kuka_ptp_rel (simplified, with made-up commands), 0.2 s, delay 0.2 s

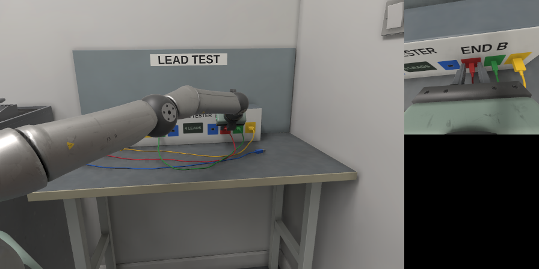R joints -2 78 -16 21 67 50 -68, 915 107 76, 60 55 -57, 67 -75 -2, 27. Torso joints 425. Camera 14 -432 334, 77 57 -27, 59 -81 -2

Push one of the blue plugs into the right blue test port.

PTP_REL {A1 -0.27, A2 -5.11, A3 1.23, A4 8.29, A5 0.74, A6 -1.70, A7 -3.43}
